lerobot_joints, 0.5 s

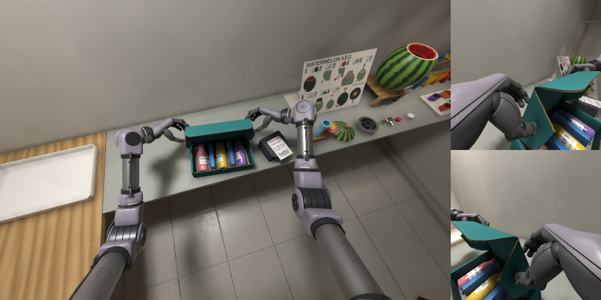R joints 41 6 67 64 -85 -14, 633 -117 946, -28 67 -69, 85 51 16, 38, tips 14 20 124, 23 73 125, 5 73 125, -13 74 122, -34 75 110. L joints 23 13 95 61 -74 6, 590 170 945, -6 -73 -68, -96 23 -16, 38, tips 14 -20 124, 23 -73 125, 5 -73 125, -13 -74 122, -34 -74 109. Torso joints 451. Base. Camera 222 0 1543, 44 0 -90, -1 -100 0
{"right_j1.pos": 41.2, "right_j2.pos": 6.2, "right_j3.pos": 66.9, "right_j4.pos": 64.1, "right_j5.pos": -84.5, "right_j6.pos": -13.5, "right_grip.pos": 40, "right_thumb_x.pos": 13.9, "right_thumb_y.pos": 20.0, "right_thumb_z.pos": 124.4, "right_index_x.pos": 22.9, "right_index_y.pos": 73.4, "right_index_z.pos": 125.2, "right_middle_x.pos": 5.0, "right_middle_y.pos": 73.5, "right_middle_z.pos": 125.1, "right_ring_x.pos": -13.2, "right_ring_y.pos": 73.9, "right_ring_z.pos": 121.8, "right_little_x.pos": -33.8, "right_little_y.pos": 74.6, "right_little_z.pos": 109.7, "left_j1.pos": 22.5, "left_j2.pos": 13.4, "left_j3.pos": 95.1, "left_j4.pos": 61.4, "left_j5.pos": -73.9, "left_j6.pos": 5.6, "left_grip.pos": 40, "left_thumb_x.pos": 14.0, "left_thumb_y.pos": -20.0, "left_thumb_z.pos": 123.9, "left_index_x.pos": 22.8, "left_index_y.pos": -72.9, "left_index_z.pos": 125.1, "left_middle_x.pos": 5.0, "left_middle_y.pos": -73.1, "left_middle_z.pos": 125.3, "left_ring_x.pos": -13.2, "left_ring_y.pos": -74.0, "left_ring_z.pos": 122.1, "left_little_x.pos": -33.8, "left_little_y.pos": -74.2, "left_little_z.pos": 109.4, "t1.pos": 450.9, "forward.pos": 0.0, "left.pos": 0.0, "turn_left.pos": 0.0}

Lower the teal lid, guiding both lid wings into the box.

{"right_j1.pos": 39.8, "right_j2.pos": 4.8, "right_j3.pos": 69.4, "right_j4.pos": 62.9, "right_j5.pos": -84.4, "right_j6.pos": -12.2, "right_grip.pos": 39, "right_thumb_x.pos": 16.1, "right_thumb_y.pos": 21.2, "right_thumb_z.pos": 124.4, "right_index_x.pos": 23.0, "right_index_y.pos": 73.8, "right_index_z.pos": 125.4, "right_middle_x.pos": 5.0, "right_middle_y.pos": 73.8, "right_middle_z.pos": 125.1, "right_ring_x.pos": -13.4, "right_ring_y.pos": 74.2, "right_ring_z.pos": 121.8, "right_little_x.pos": -34.0, "right_little_y.pos": 74.5, "right_little_z.pos": 109.7, "left_j1.pos": 22.1, "left_j2.pos": 11.5, "left_j3.pos": 96.1, "left_j4.pos": 59.4, "left_j5.pos": -74.2, "left_j6.pos": 6.0, "left_grip.pos": 39, "left_thumb_x.pos": 15.2, "left_thumb_y.pos": -21.0, "left_thumb_z.pos": 124.9, "left_index_x.pos": 23.1, "left_index_y.pos": -72.3, "left_index_z.pos": 125.2, "left_middle_x.pos": 5.0, "left_middle_y.pos": -73.5, "left_middle_z.pos": 124.8, "left_ring_x.pos": -13.3, "left_ring_y.pos": -73.9, "left_ring_z.pos": 122.1, "left_little_x.pos": -33.9, "left_little_y.pos": -74.0, "left_little_z.pos": 109.4, "t1.pos": 451.0, "forward.pos": 0.0, "left.pos": 0.0, "turn_left.pos": 0.0}
